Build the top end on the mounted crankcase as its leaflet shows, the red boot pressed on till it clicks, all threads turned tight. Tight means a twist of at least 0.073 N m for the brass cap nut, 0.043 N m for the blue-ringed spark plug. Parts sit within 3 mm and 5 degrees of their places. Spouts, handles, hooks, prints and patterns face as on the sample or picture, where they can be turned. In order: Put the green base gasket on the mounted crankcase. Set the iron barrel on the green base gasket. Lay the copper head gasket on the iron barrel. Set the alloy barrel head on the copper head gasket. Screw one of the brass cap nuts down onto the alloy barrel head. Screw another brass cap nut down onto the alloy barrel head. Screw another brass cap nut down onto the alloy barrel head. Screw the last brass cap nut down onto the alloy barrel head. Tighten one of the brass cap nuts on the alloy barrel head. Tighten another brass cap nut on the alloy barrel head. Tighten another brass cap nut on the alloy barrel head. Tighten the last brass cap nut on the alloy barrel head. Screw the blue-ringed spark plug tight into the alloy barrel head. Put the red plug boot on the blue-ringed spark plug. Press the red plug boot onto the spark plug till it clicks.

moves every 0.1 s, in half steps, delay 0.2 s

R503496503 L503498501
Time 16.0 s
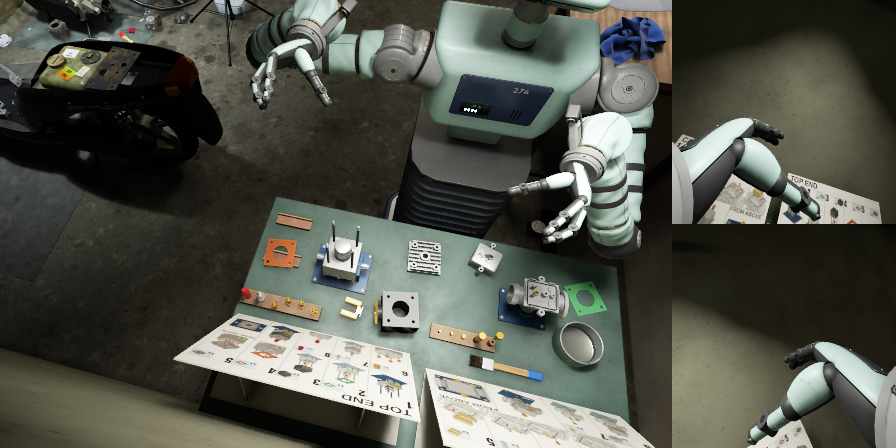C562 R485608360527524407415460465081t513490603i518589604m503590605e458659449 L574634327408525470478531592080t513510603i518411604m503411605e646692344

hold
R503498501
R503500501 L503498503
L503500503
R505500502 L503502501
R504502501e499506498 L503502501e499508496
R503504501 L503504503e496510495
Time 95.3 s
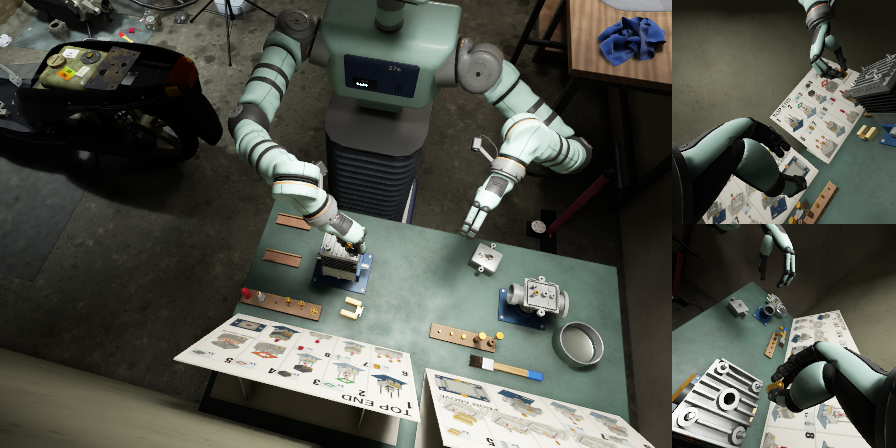C562 R506684336500600500589500455006t512529604i520548605m505548605e450669403 L567681345478590463546543578037t512486605i517436605m504436606e641697403

R498504505500498500500
hold
hold
hold
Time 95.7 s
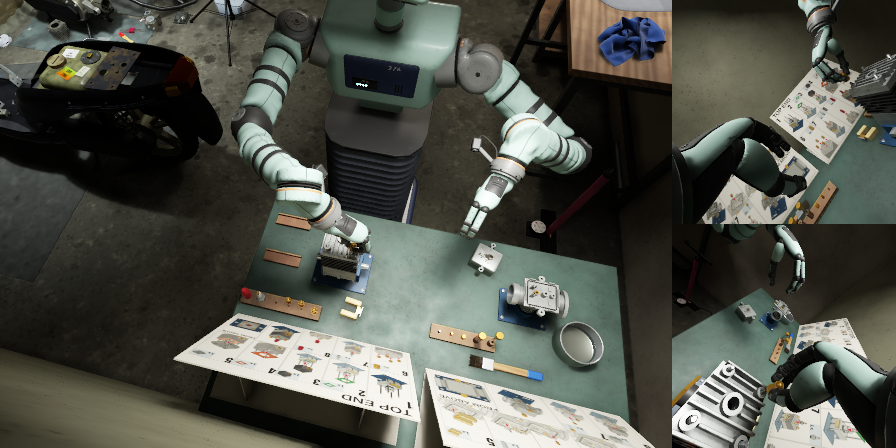C562 R507686337501600500592500460006t512529604i520548605m505548605e452670402 L566681345478590463546543578037t512486605i517436605m504436606e641697402

R497504503500500494500
R497510503499500490500
R497508503500500494500
R498506505
R499508504
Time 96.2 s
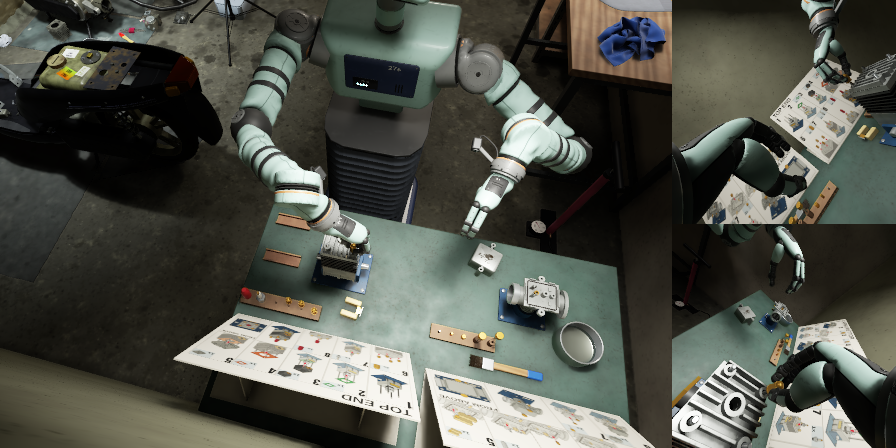C562 R507687337504600500592496460006t512529604i520548605m505548605e451672403 L567681345478590463546543578037t512486605i517436605m504436606e641697403

R499508503
R499504503
hold
hold
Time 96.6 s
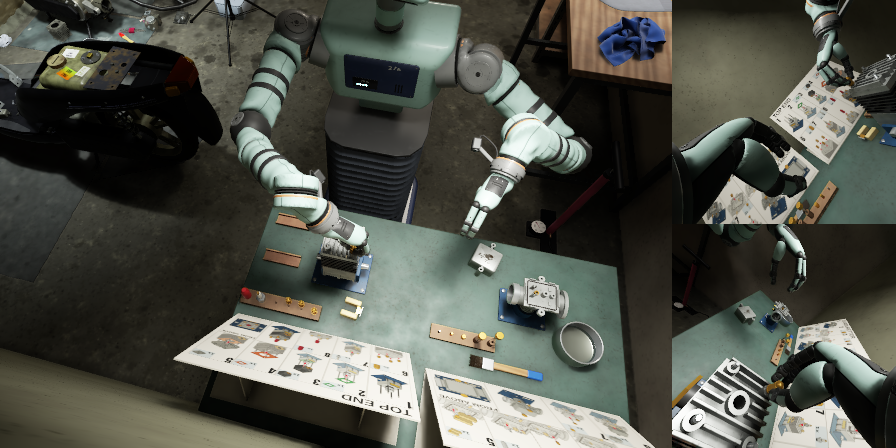C562 R507690337505600501592496460006t512529604i520548605m505548605e451674403 L567681345478590463546543578037t512486605i517436605m504436606e641697403

R499500503499500504500t502510497i499494498m500496498
R499500503499508509500t502512497m500495498
R499498503501546508500
R499498503501588504500t502512496i499494498
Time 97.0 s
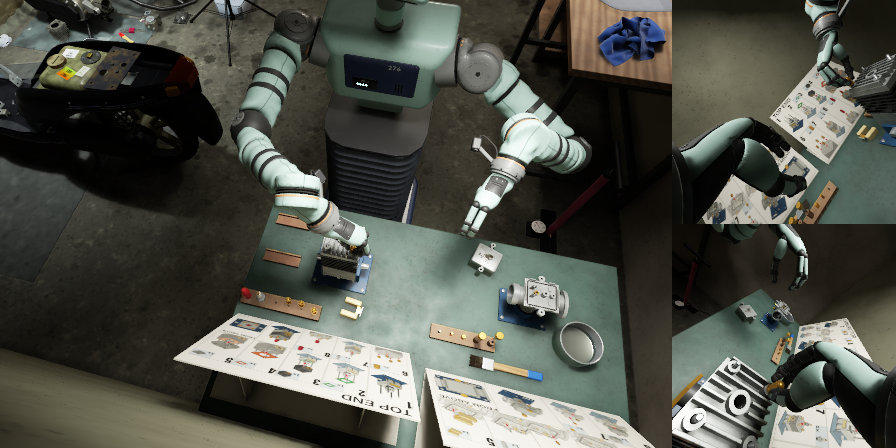C562 R507690337503600500591498459005t512530604i520547605m505547605e451674403 L567681345478590463546543578037t512486605i517436605m504436606e641697403

R499498503500606500500
R499498503497608499500
R499500503498608501500
R501498502500610500500
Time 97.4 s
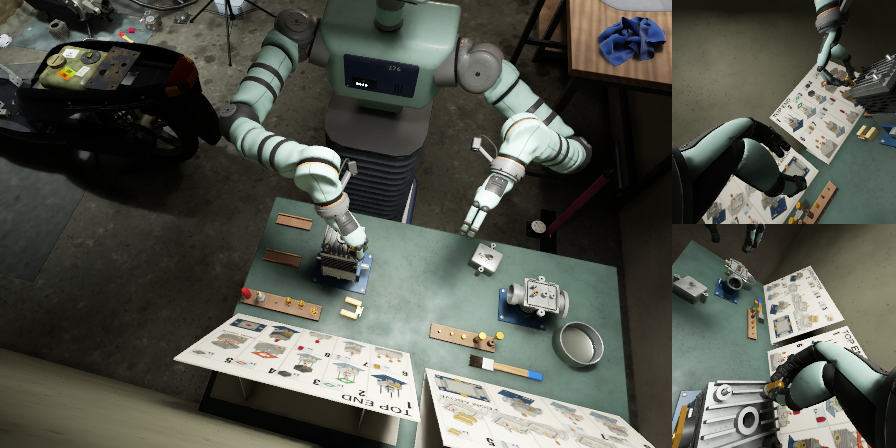C562 R507690337500600501549501413005t513530604i521547605m506547605e445671405 L566681345478590463546543578037t512486605i517436605m504436606e641697403

R501498502500610500500
R499498503500610500500
R498498501500608500500
R498498501500608500500t502509497i498496498m500496498
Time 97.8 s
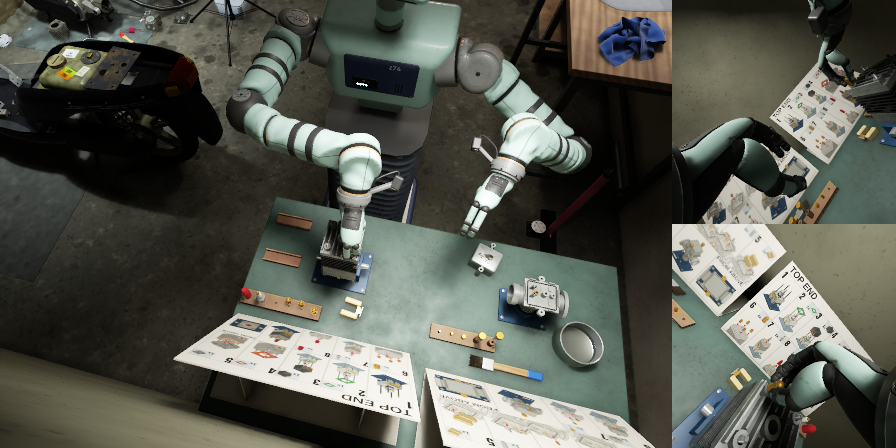C562 R507690337500600500469500405005t512530604i521547605m506547605e452659403 L567681345478590463546543578037t512486605i517436605m504436606e641697403

R499498503500608500500t501503499i500499499m500499499
R499500503501596502500t501500500i500501500m500501500e631484511
R499498503498524501500t500499500i500502500m500502500
R499496503497444499500i500503501m500503501
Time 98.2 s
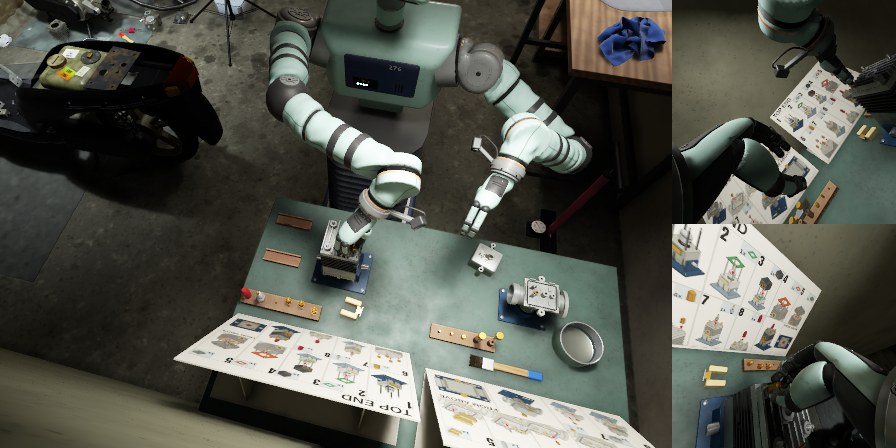C562 R507690337500600501410500457006t512529604i520547605m506547604e474649402 L567681345478590463546543578037t512486605i517436605m504436606e641697402

R495498504501402497500t501498500i500503500m500502500
R497498503502392499500t501495500i500507500m500507500e391548496
R499496504500390500500t500494500
R501496504499388498500t500494499
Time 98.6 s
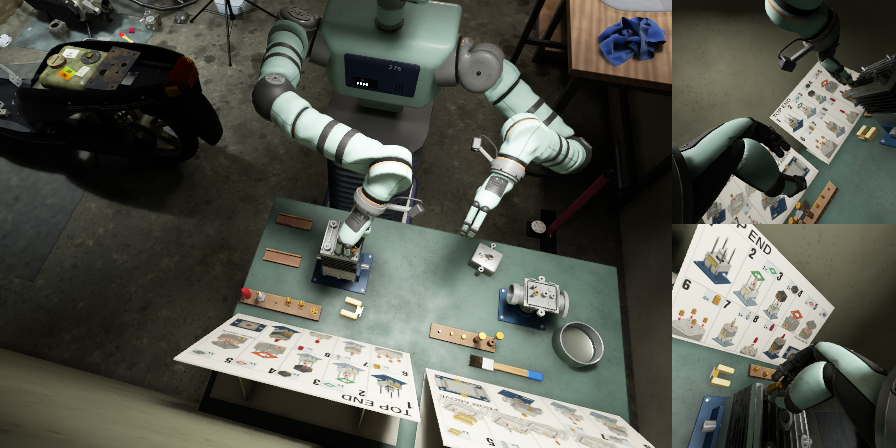C562 R507690337500600500434500425012t513526605i520550605m506550605e468649402 L566681345478590463546543578037t512486605i517436605m504436606e641697402

R499494504499388498500t500498500
R497494503499390498500t500502500i500499500m500499500
R497496503499390498500t500505500i499499500m500499500
R496496501499388498500t500502500i500499500m500500501
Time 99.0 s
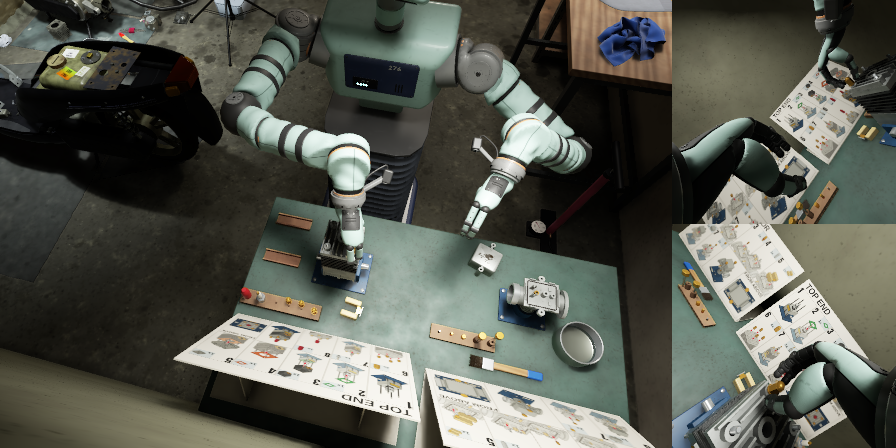C562 R508690337499600500510500401022t513521604i520556605m506556605e448661404 L567681345478590463546543578037t512486605i517436605m504436606e641697403

R498496501499388498500t500505500i500496500m500496500
R499498503499392498500i500496500m500496500
R499498503500394500500t500504500i500495500m500495500
R499496503500396500500t500504500i500495500m500496500
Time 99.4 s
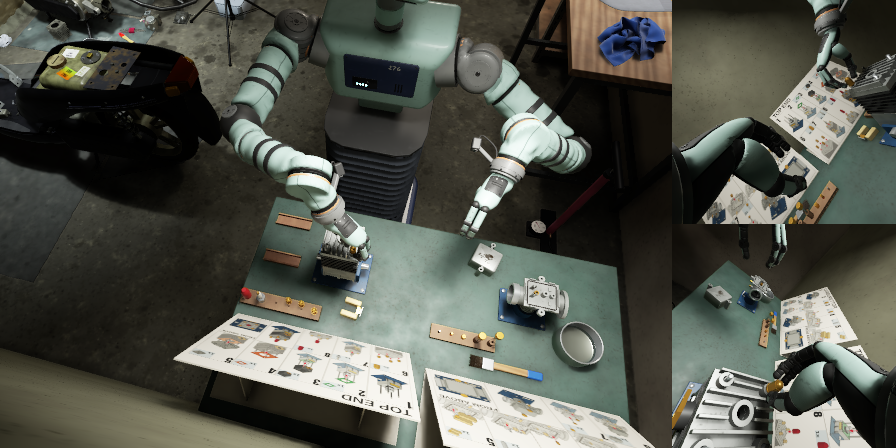C562 R507690337500600500574500433017t513525604i520554605m506555605e446671404 L566681345478590463546543578037t512486605i517436605m504436606e641697403

R501496504499458498500t500504500i499500500m500495500
R499498504498544501500t500499500i500501500m500495500
R495496504499592503500m500495500
R496496506500606500500t500503499i500499500m500499500
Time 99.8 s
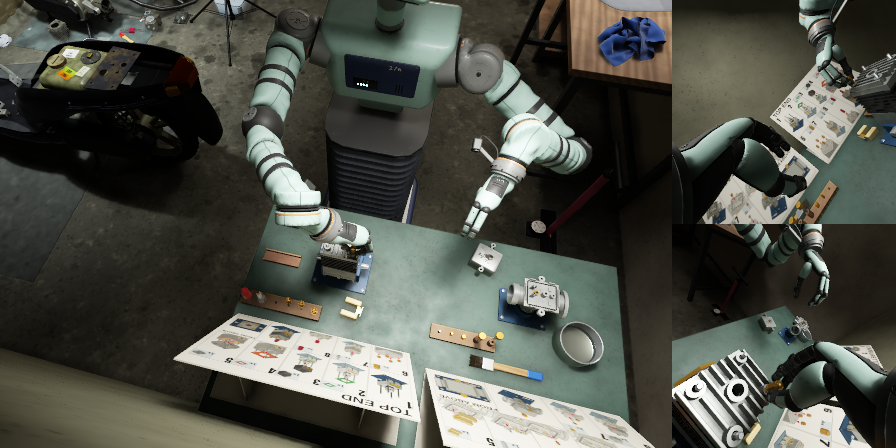C562 R508690336500600500598500482010t513527605i520550605m506548605e458668401 L567682345477590463546543578037t512486605i517436605m504436606e641697403

R499498504499610498500t500507498i499496499m500498498
R501498504497610499500t501511497i499494498m499496497e483472506
R499496503497608499500t502513496i499494498m499494497
R501496502500608500500
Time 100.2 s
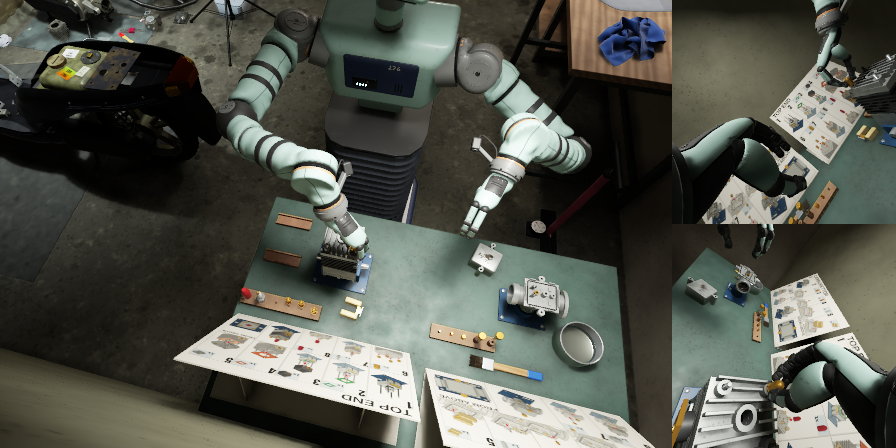C562 R507690337500600501556501417007t512529604i520549605m506547605e444668405 L566681345478590463546543578037t512486605i517436605m504436606e641697403

R501496502500610500500
R501496502498610501500
R501496502499610503500
R498496501501610502500m500496498
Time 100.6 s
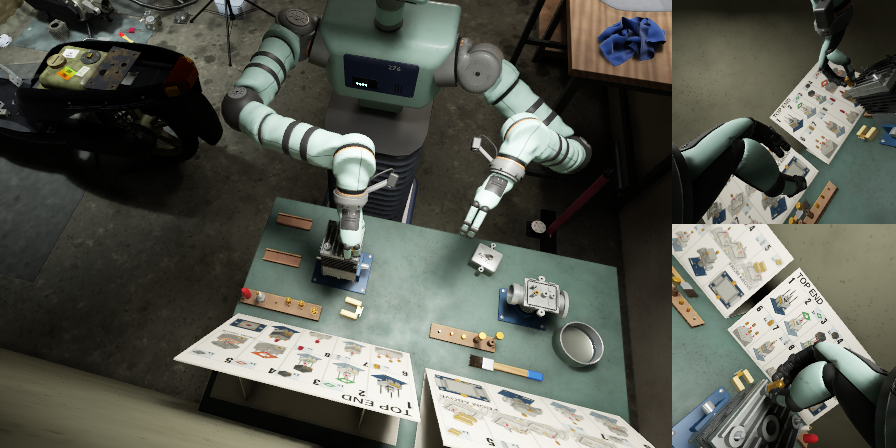C562 R507690337501600500477501403005t512530604i520549605m505546605e450658404 L566681345478590463546543578037t512486605i517436605m504436606e641697403

R498496501501608502500t501506498i500498499m500498499
R498496501499606503500t501500500i500501500m500501500
R498494501499582503500t500499500
R499494503498538501500t501499500i500502500m500502500
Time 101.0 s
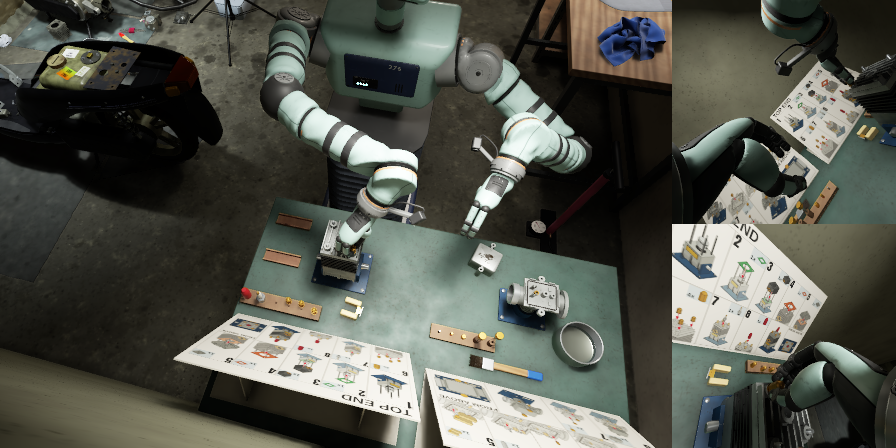C562 R507690337500600501413501451006t511529604i520548605m505547605e472648402 L567681345478590463546543578037t512486605i517436605m504436606e641697403

R498496505500510500500t501499500i500503500m500502500
Rt501497499i500504500m500503499
Rt501495500i500505501m500507500
Rt502494500
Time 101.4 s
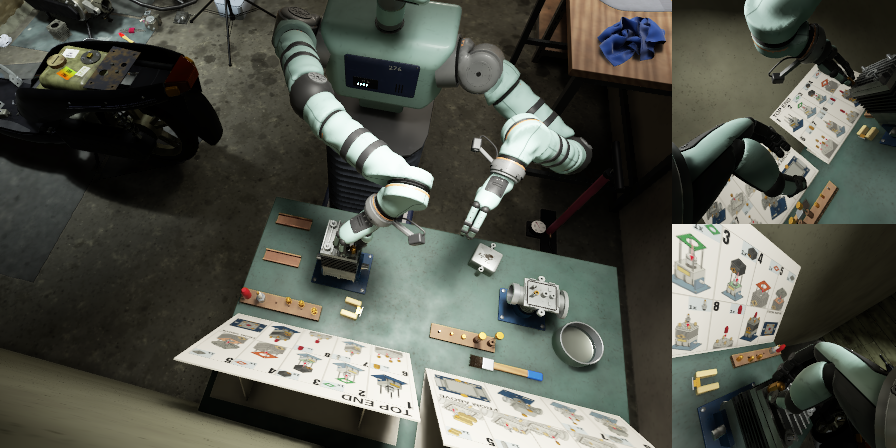C562 R507690336500600500403500476011t511527604i520551605m505550605e486649403 L566681345478590463546543578037t512486605i517436605m504436606e641697402

Rt501497500i500503500
hold
Rt500501500
hold
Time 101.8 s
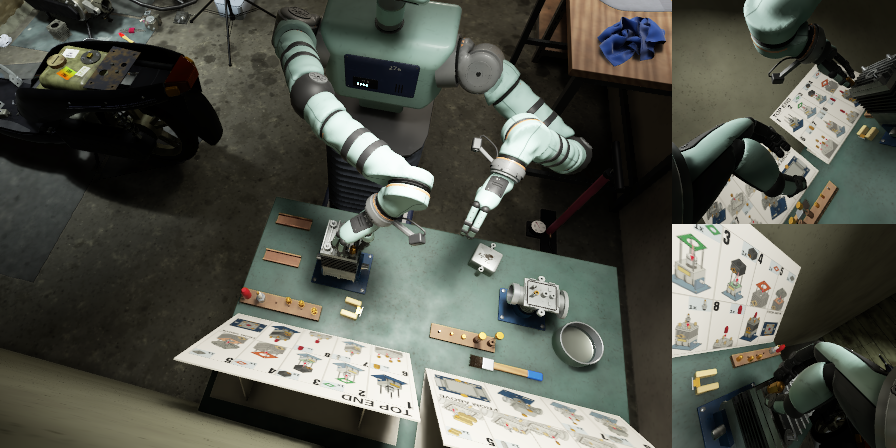C562 R508690337500600500403500476022t513522604i520556605m505556605e487649403 L567681345478590463546543578037t512486605i517436605m504436606e641697402

hold
R496498506500454500500
R498498505500408500500
R496496506499392498500
R495496504499390498500
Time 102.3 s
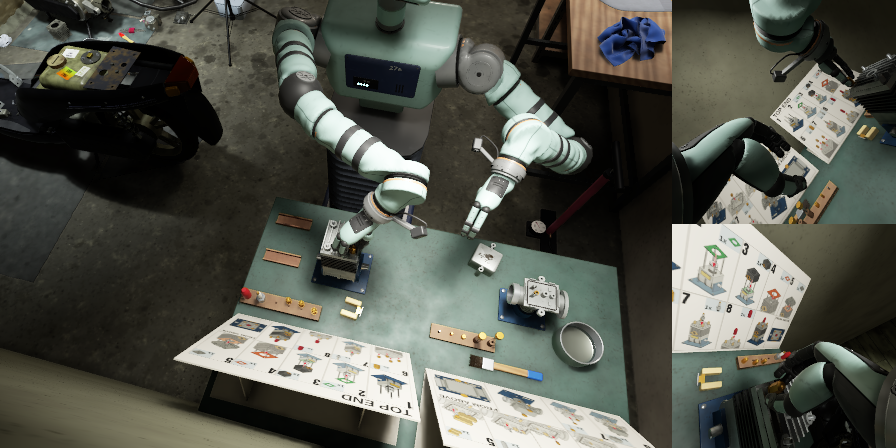C562 R508690337499600500411499454021t513522604i520556605m505556605e481648403 L567681345477590463546543578037t512486605i517436605m504436606e641697402

R497496503499390498500
R499496503499390498500
R499496503500390500500
R497496503500390500500t500502500i500498500m500498500
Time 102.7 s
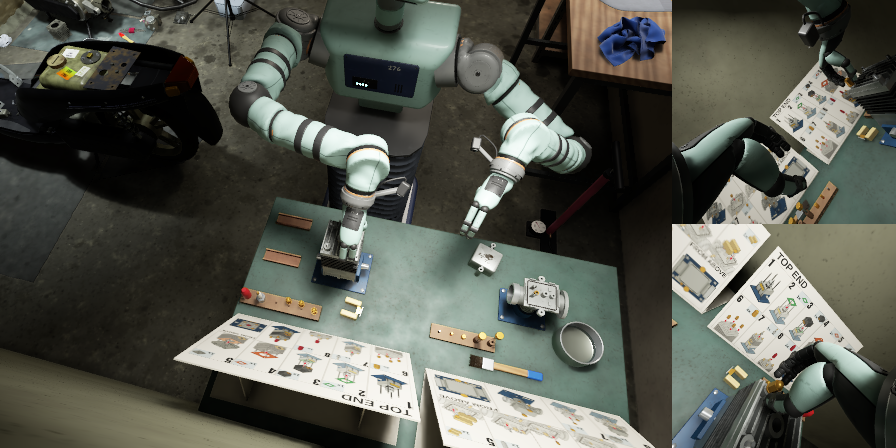C562 R507690337500600500473500404021t513523604i520556605m505556605e455654403 L566681345478590463546543578037t512486605i517436605m504436606e641697403

R497496503499390498500t500503500i500499500
R496498501499388498500t500507499i500498500m500496499
R496498501499390498500t500503500i500497500m500496500
R499498503499392498500t500503500i500496500m500495500
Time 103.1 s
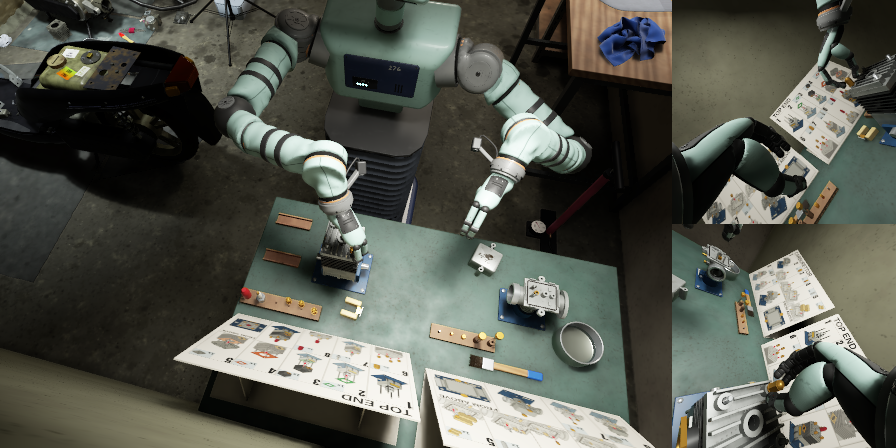C562 R507690337499600500553501415018t513525604i520555605m505555605e444666405 L566681345478590463546543578037t512486605i517436605m504436606e641697403

R501496502499392498500t500502500i500496500m500496500
R501496502500406500500t500503500i500496500m500495500
R499498504498482501500t500503500i500501500m500495500
R498498505498566501500t500499500i500499500m501500500
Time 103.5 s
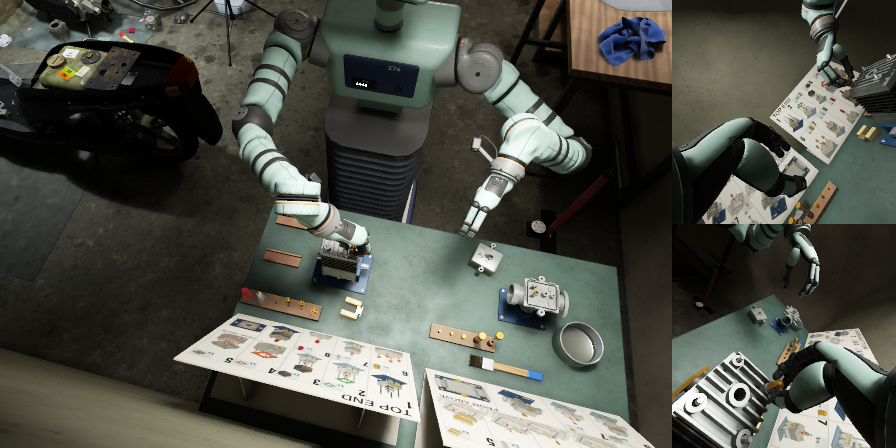C562 R507690337500600501598500481010t513528604i520551605m505549605e453669402 L566681345478590463546543578037t512486605i517436605m504436606e641697403

R494496506500602500500t500504499i500498500m500500499
R496496506499608498500t501508497i499495498m500497497e446494517
R499498504498610501500t501511496i499494498m499494497
R501498502498610501500t501509497
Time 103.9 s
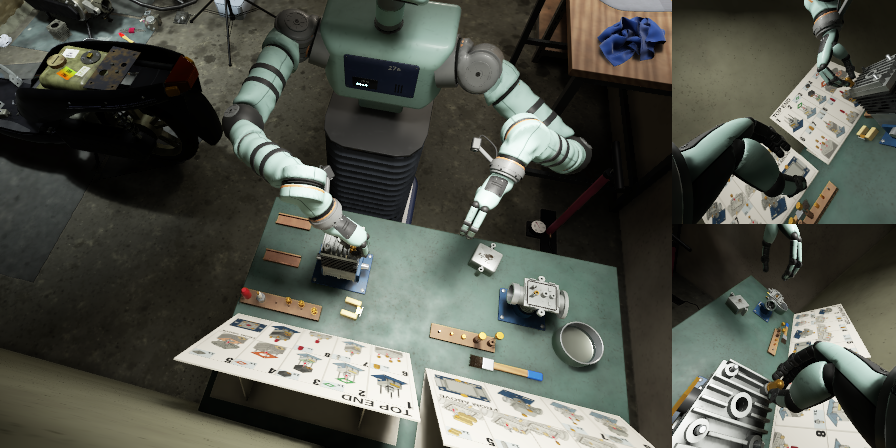C562 R507690337500600501580501440008t513530604i520551606m505549606e447670404 L566681345478590463546543578037t512486605i517436605m504436606e641697403

R501496502499608498500i499494498
R499496503499610498500t502509497
R499496503498610501500
R498496501499610503500
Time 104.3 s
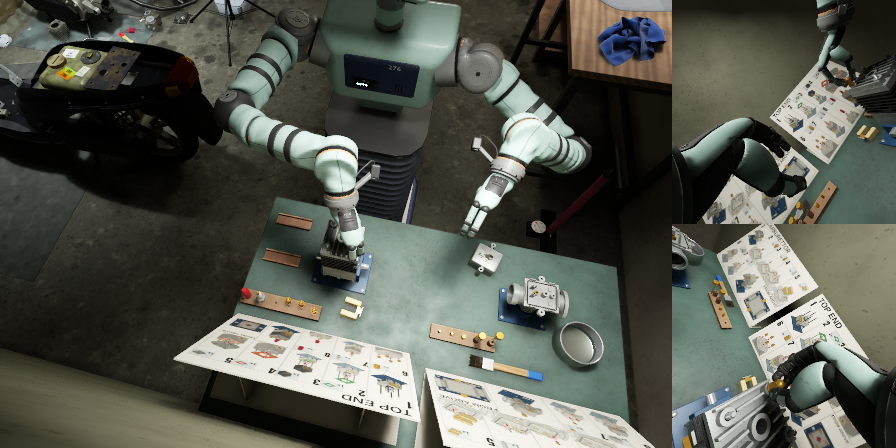C562 R507690337500600500520500402006t512531603i520550605m505547605e445661405 L567681345478590463546543578037t512486605i517436605m504436606e641697403

R498496501501610502500
R498496501501610502500t501508498i499496499m500498499
R496496501499608503500t500503499i500499500m500499500
R496496501499594503500t501500500i500501500m500501500
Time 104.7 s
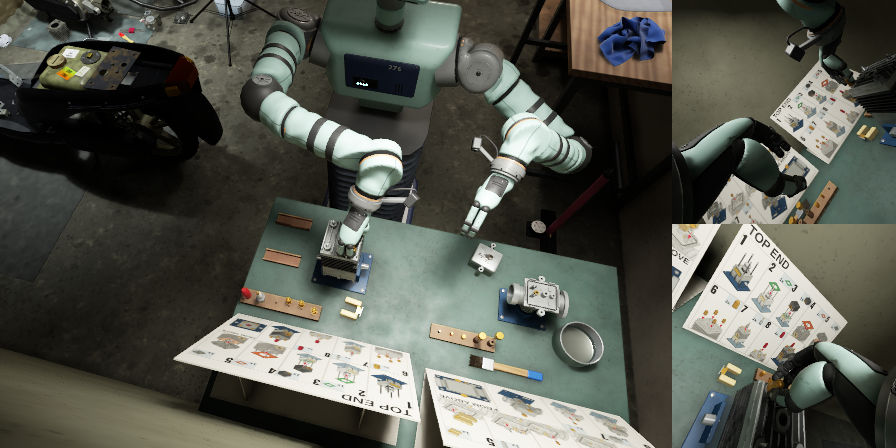C562 R507690337501600501433501426005t512530604i520549605m505547604e462650403 L567681345478590463546543578037t512486605i517436605m504436606e641697403

R496496501499518503500t501500500i500502500m500502500
R497496503498436501500t501499500i500503500m500503500
R493496505499398498500t501498500i500503500m500503500
R495496504499388498500t500496499i500504500m500504500
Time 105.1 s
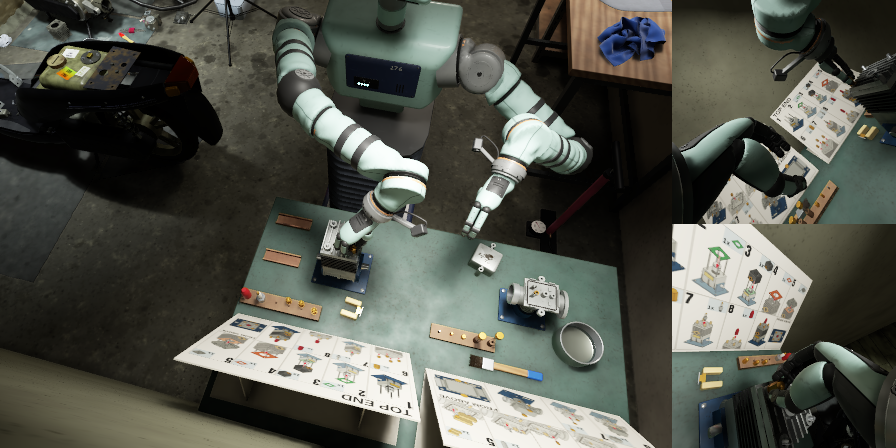C562 R508690337499600501408500461008t512528604i520550605m505548605e480647403 L567682345477590463546543578037t512486605i517436605m504436606e641697402

R499496504499388498500
R501494504500388500500
R501494502498388501500t500499500i500501500m500503500
R499494503497388499500t500500501m501502500
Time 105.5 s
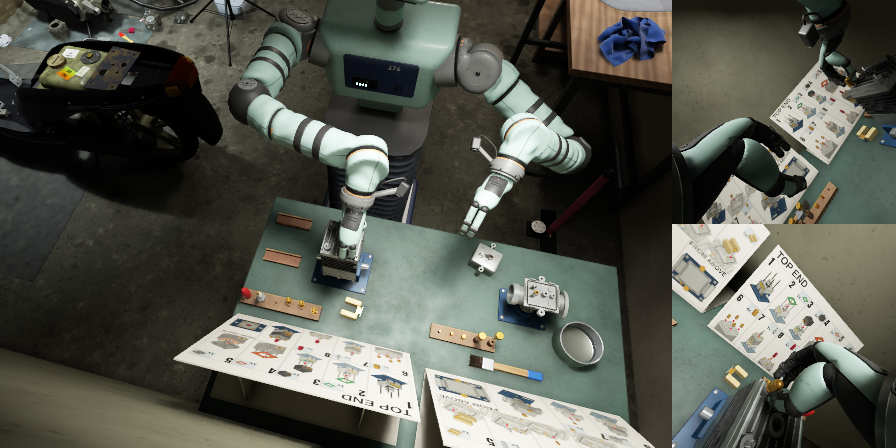C562 R507690337500600501473501404016t512525603i520554605m505552605e455652403 L566681345478590463546543578037t512486605i517436605m504436606e641697402

R497496503499388498500t501502500i500499500m501499500
R494496502499390498500t500500501m501499501
R496496501499390496500t500503501i500497501m500496501
R498496501499390498500t500503501i500497501m500496501
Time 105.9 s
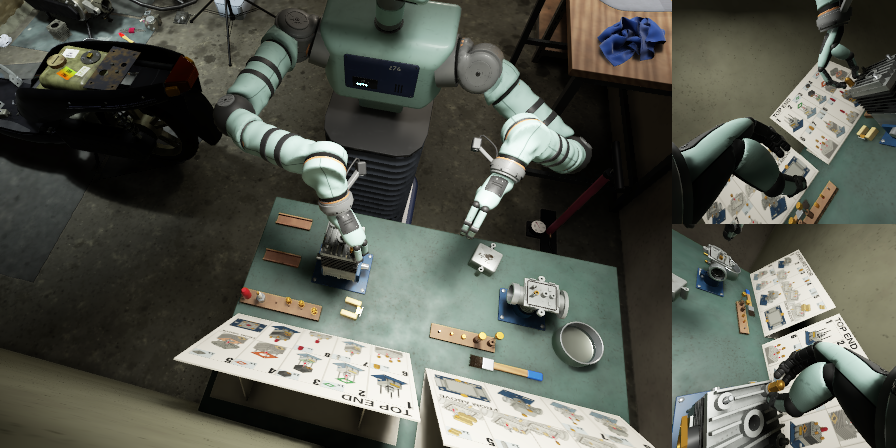C562 R507690337499600501554501416017t513525604i520554605m506553605e444665405 L566681345478590463546543578037t512486605i517436605m504436606e641697403

R499496503497392499500t500504500i500496500m500495500
R501496502497406499500t500505500i500494500m500494500
R499496504500482500500t500505500i500498500m500499500
R498496505501566502500t500502500i500498499m500499499
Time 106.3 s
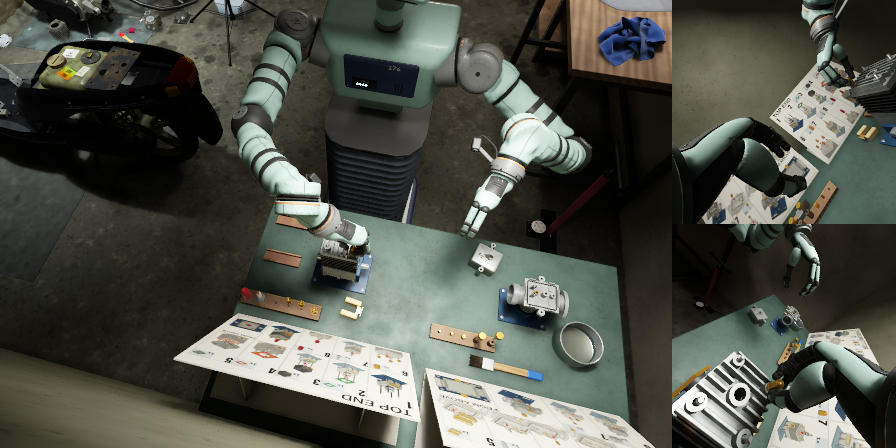C562 R507690337500600500598500481010t513528605i520551606m506549606e453669402 L567681345478590463546543578037t512486605i517436605m504436606e641697403

R494496506498602501500t501506498i499497498m500498498
R496498506497608499500t502509497i499494498m499494497e445496517
R499498504499610498500t502511496i498492498m499492497
R501496504500610500500t502509497m499492497
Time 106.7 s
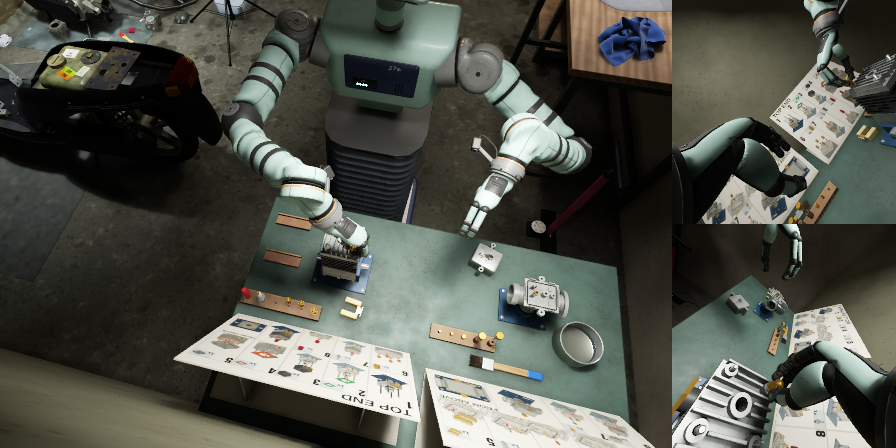C562 R507690337499600500580501440007t512531604i520550605m506549606e447669404 L566681345478590463546543578037t512486605i517436605m504436606e641697403

R499496503498610501500
R499496503498610501500i499493497
R499496503498610501500t502510496
R499496503498610501500m500495497
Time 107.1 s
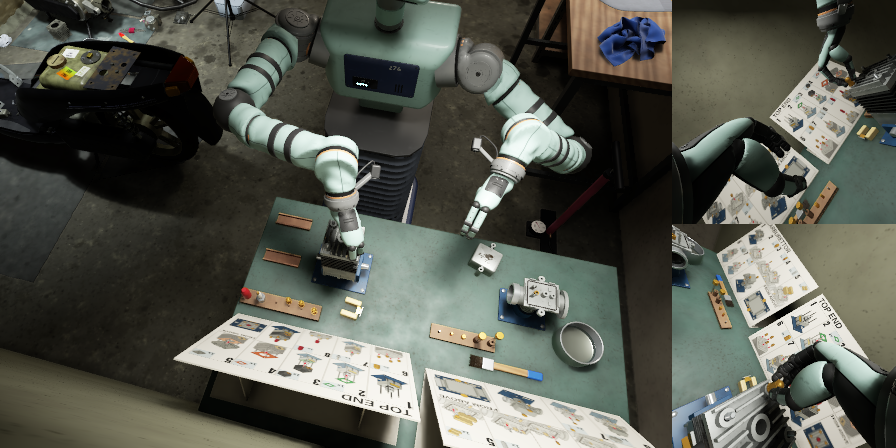C562 R507690337500600500510500400005t512530604i520549606m505546605e445660405 L567681345478590463546543578037t512486605i517436605m504436606e641697403

R499496503498610501500
R497496503501610502500t502508497i499496498m500496498
R497496503501610502500t501503500i500499500m500499500
R498494501499602503500t500500501i500501500m500501500
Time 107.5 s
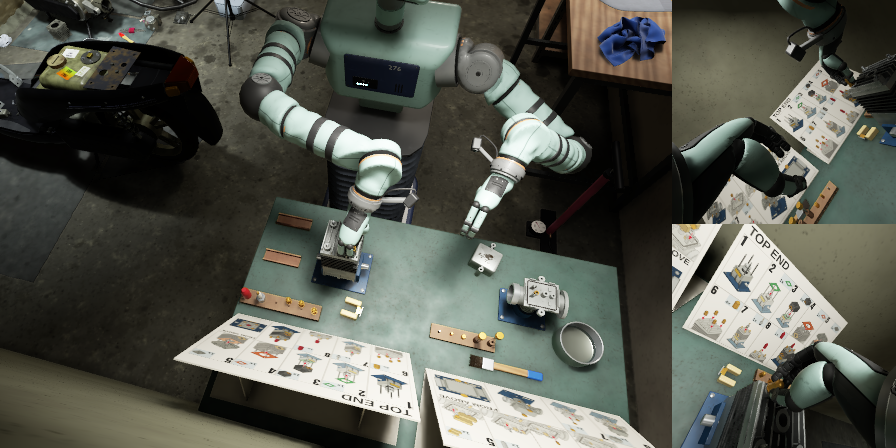C562 R507690337500600500433501426005t512530604i520548605m505546604e461649403 L567681345478590463546543578037t512486605i517436605m504436606e641697403

R499494503498562501500t500499500i500502500m500502500
R498496505498522501500t501499499i500503500m500502500
R495496504t501498499i500503500m500502500
Rt501495500i500506500m500507500
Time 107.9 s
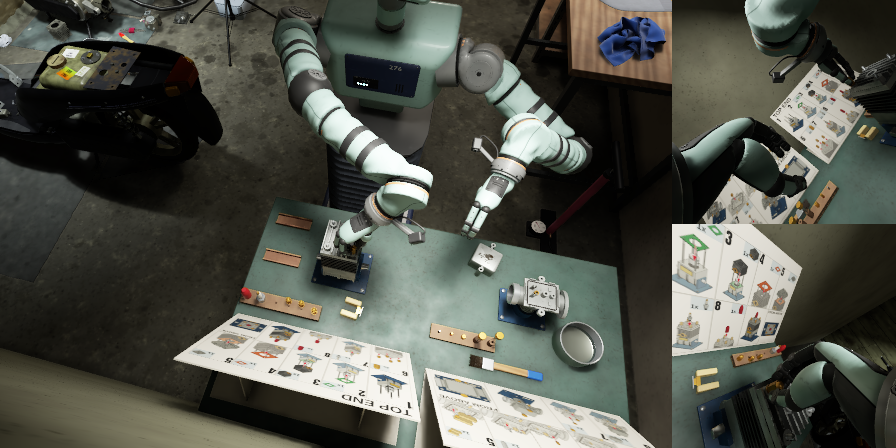C562 R507690337500600500403500476008t511528605i520550605m505548605e485647404 L567681345478590463546543578037t512486605i517436605m504436606e641697402

Rt502494500m500508500
hold
R499498504500492500500t501499500
R497498503500454500500
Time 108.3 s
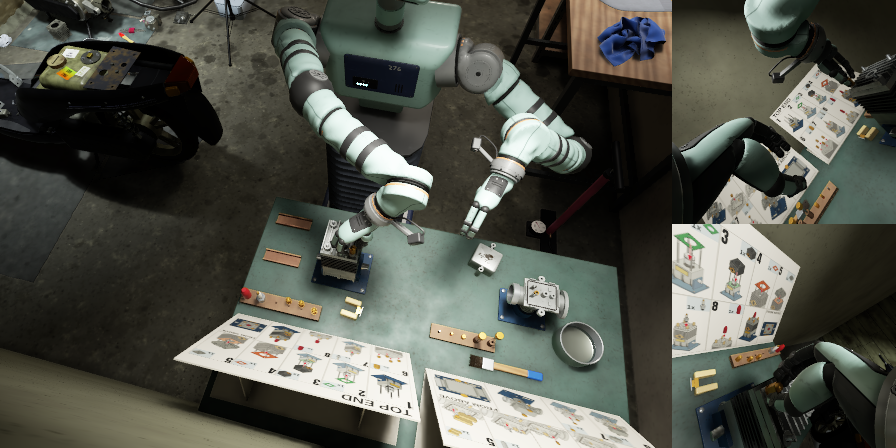C562 R507690337500600500403500476018t512523604i520555605m505553605e486648404 L566681345478590463546543578037t512486605i517436605m504436606e641697403

R495498504500412500500
R496496506499394498500
R498496505499392498500
R499496503499392498500
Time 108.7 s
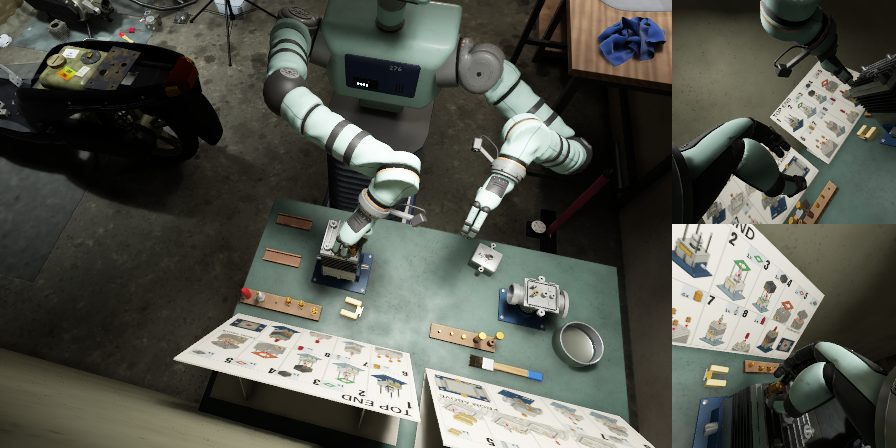C562 R507690337499600500423499436022t513522604i520556605m505556605e473645403 L567681345477590463546543578037t512486605i517436605m504436606e641697402

R501496502499390498500
R499498503499390498500
R496498501500390500500t500502500i500499500m500498500
R496498501500392500500t500503500i499500500m500499500
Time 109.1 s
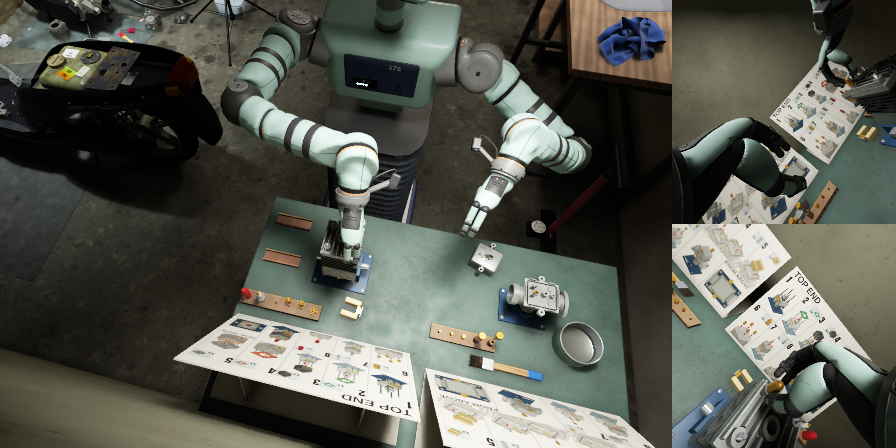C562 R508690337500600500495500400022t513522604i520556605m505556605e450654404 L567681345477590463546543578037t512486605i517436605m504436606e641697403

R499498503501392497500t500507498i499498499m500497499
R498498501501392497500t500504500i500497500m500496500
R498498501499390498500
R499498503500390500500t500501501m500496501
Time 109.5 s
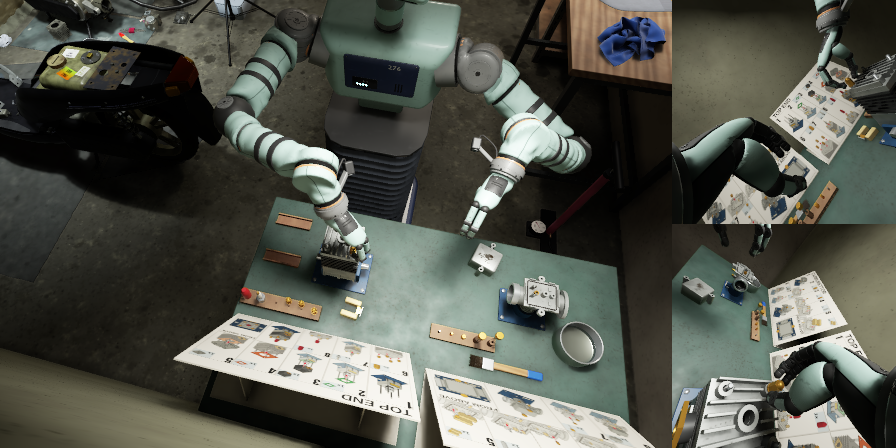C562 R507690337500600500570501428015t513527604i520555604m505554605e443666405 L566681345478590463546543578037t512486605i517436605m504436606e641697403

R499498503500406500500t500503500i500497500m500496500
R501496504498482501500t500504500i500496500m500495500
R500496506498566501500t500504500m500495500
R496496506498602501500t499500500i500496500m500495500
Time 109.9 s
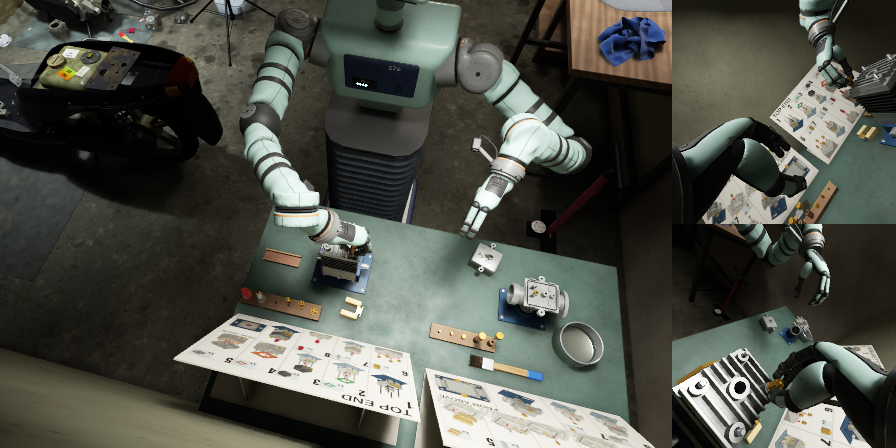C562 R507690336501600501599500489010t513528604i520552605m505549605e458667401 L567681345478590463546543578037t512486605i517436605m504436606e641697403

R496498506500608500500t500499500i500499501m500495500
R499498504500610500500t501505498i499498499m500497498e470474512
R501498504498610501500t501510497i499497498m500495497
R499498504498610501500t502514496i499495498m499494496
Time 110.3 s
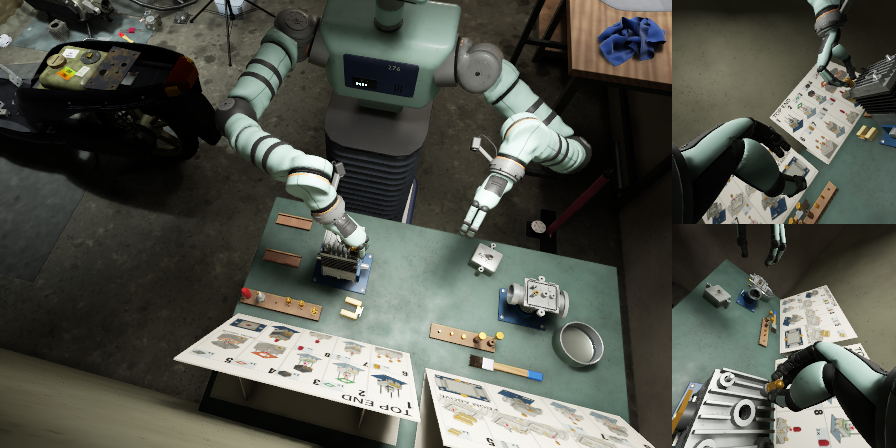C562 R507690337500600501566501425008t512528605i521550606m505547607e444667405 L566681345478590463546543578037t512486605i517436605m504436606e641697403

R499496503497608499500
R501496502498610501500t502511496
R499496503501610502500m500494497
R498496501501610502500
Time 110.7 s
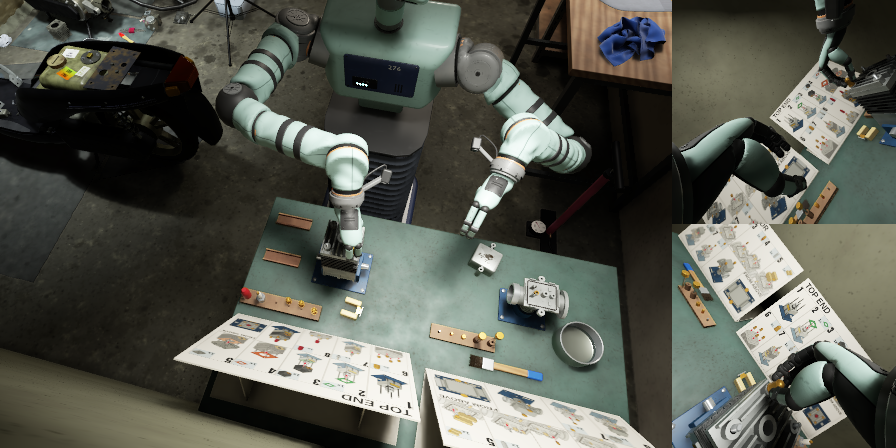C562 R507690337501600500500500400005t512531604i520549605m505546605e447656405 L566681345478590463546543578037t512486605i517436605m504436606e641697403

R498496501499610503500t501508498i499496499m500496498
R498496501499610503500t500503499i500499499m500499499
R496494501499596503500t500501500i500501500m500501500
R497494503499518503500t500500499i500502500m500502500
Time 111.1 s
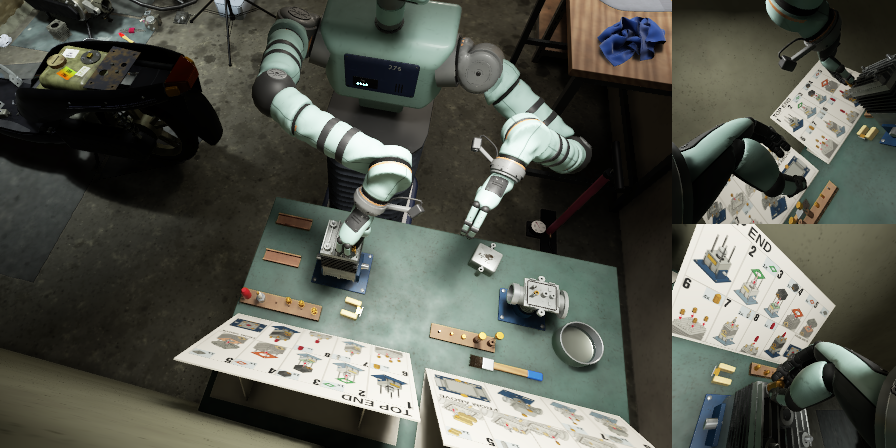C562 R507691337501600501419501441005t512530604i520549605m505546605e468646403 L567681345478590463546543578037t512486605i517436605m504436606e641697403

R497496503498434501500t501499499i500503500m500502500
R495496504500398500500t501498500i500503500m499502500
R495494504500390500500t501495500i500506500m499508500
R499494503499388498500t500494500i500504500m500508500
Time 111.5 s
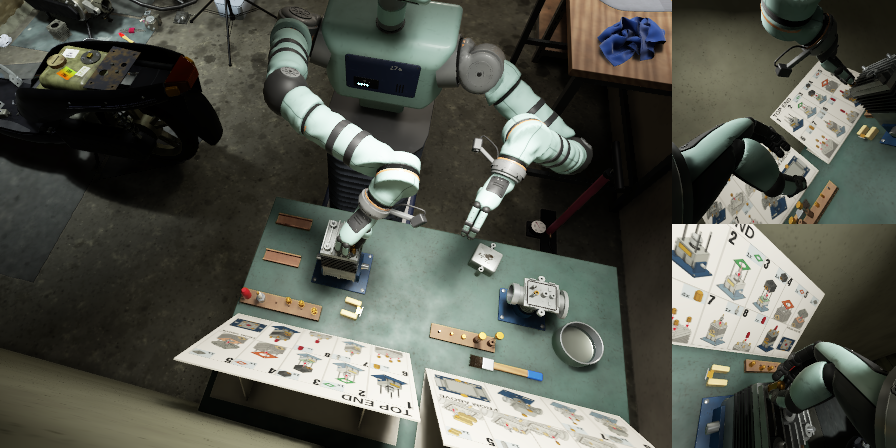C562 R507691337500600500422500437009t512528604i520551605m505548605e473645403 L567681345477590463546543578037t512486605i517436605m504436606e641697402

R501494502497388499500t500494500
R499496503498390501500t500498500m501502500
R497496503500390500500t500502500i500499500m501498500
R496494501499388498500t500505500i499500500m501498500
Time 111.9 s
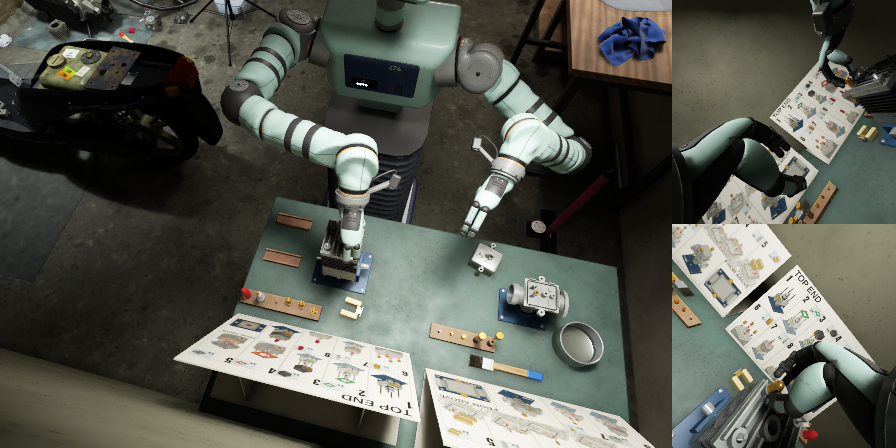C562 R507690337500600500494500400022t513522604i520555605m504556605e450654404 L567681345478590463546543578037t512486605i517436605m504436606e641697403

R496494501497388499500t500502500i500499500
R498496501497390499500t500504500i500496500m500495500
R498498501499390498500
R499498503499392498500t500503500i500496500m500495500
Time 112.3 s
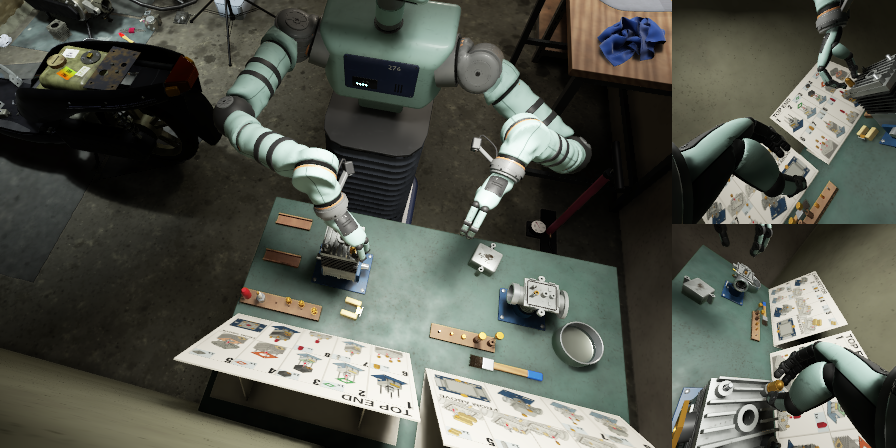C562 R507690337499600500562501422017t513525604i520555605m505555605e443666405 L566681345478590463546543578037t512486605i517436605m504436606e641697403

R501496502499406498500t500503500i500496500m500495500
R501496504498480501500t500503500i500496500m500495500
R498496507499562503500t500499500i500496500m500501500
R494496506498600501500i500496500
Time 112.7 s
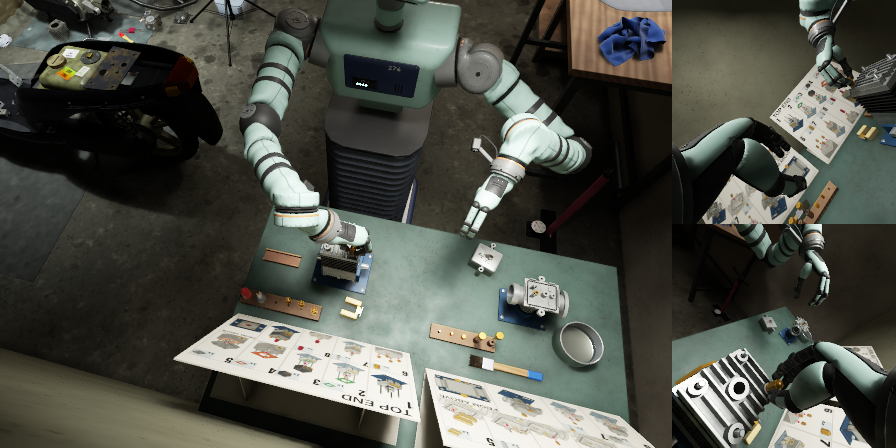C562 R508690336501600501599499490009t513527604i520550605m505548605e458667401 L567681345478590463546543578037t512486605i517436605m504436606e641697403

R496498506499608498500t500502500i499500500m500498499
R499498503499608498500t501507498i499497498m500494498
R500498500500608500500t501511497i498495498m499492497
R499498503500610500500t501512496m499492497
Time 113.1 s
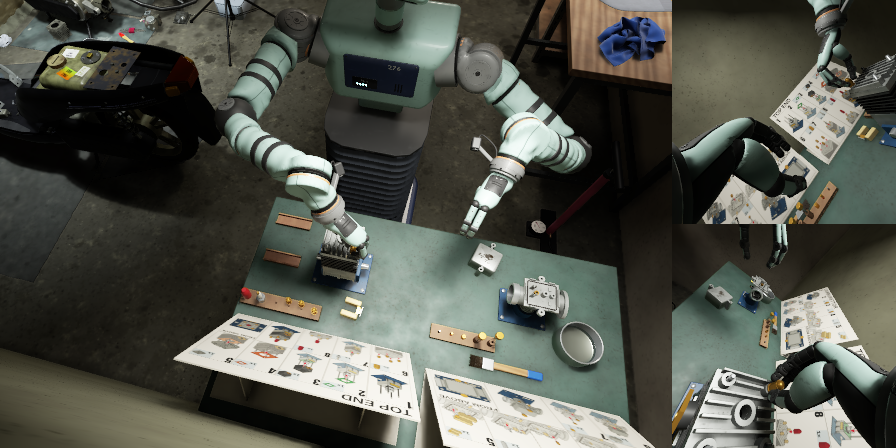C562 R507690337500600500574500433009t513528604i521549606m505550606e444667405 L566681345478590463546543578037t512486605i517436605m504436606e641697403

R497496503498610501500
R497496503498610501500
R498496501498610501500i499495498
R498496501500610500500
